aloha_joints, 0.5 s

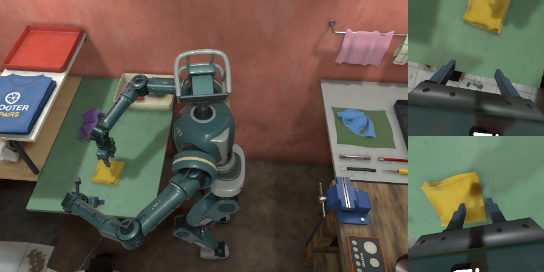R joints 84 12 -99 75 88 -76 69, 502 -9 835, 0 5 -100, -8 -100 -5, 48. L joints 87 55 -97 85 115 -67 -67, 510 247 891, 1 -46 -89, -100 -1 0, 90. Torso joints 365. Base. Camera -60 918 2274, 6 -61 -79, -100 -8 -1
[1.520, 0.968, -1.699, 1.484, 2.004, -1.176, -1.174, 0.82, 1.463, 0.211, -1.728, 1.315, 1.530, -1.328, 1.199, 0.44, 0.365, 0.000, 0.000, 0.000]

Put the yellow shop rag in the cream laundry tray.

[1.520, 0.968, -1.700, 1.484, 2.004, -1.176, -1.174, 0.82, 1.424, 0.200, -1.741, 1.289, 1.502, -1.297, 1.189, 0.44, 0.365, 0.000, 0.000, 0.000]
